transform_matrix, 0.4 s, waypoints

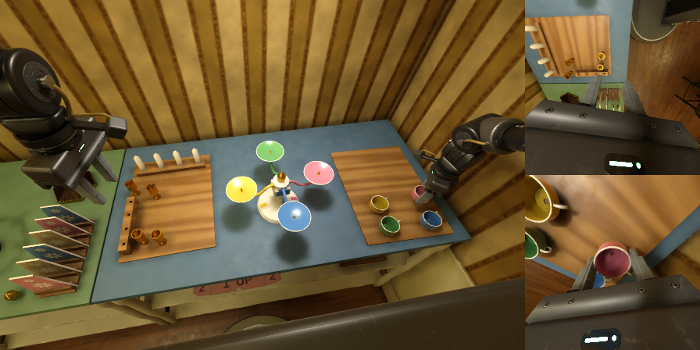R 471 -616 832, 1 0 -100, 75 -66 1, 57. L 412 233 1162, 0 0 -100, -97 24 0, 38. Base. Camera 124 -12 1530, 59 -9 -80, -16 -99 0
right matrix: 0.663 0.748 0.007 0.471 0.748 -0.663 0.000 -0.616 0.004 0.005 -1.000 0.832; gripper: 0.057
left matrix: -0.238 -0.971 -0.002 0.412 -0.971 0.238 0.000 0.233 0.000 0.002 -1.000 1.162; gripper: 0.038
base: 0.000 0.000 0.000

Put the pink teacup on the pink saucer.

right matrix: 0.640 0.768 0.000 0.477 0.768 -0.640 0.001 -0.579 0.001 0.000 -1.000 0.915; gripper: 0.047
left matrix: -0.238 -0.971 -0.001 0.411 -0.971 0.238 0.000 0.234 0.000 0.001 -1.000 1.163
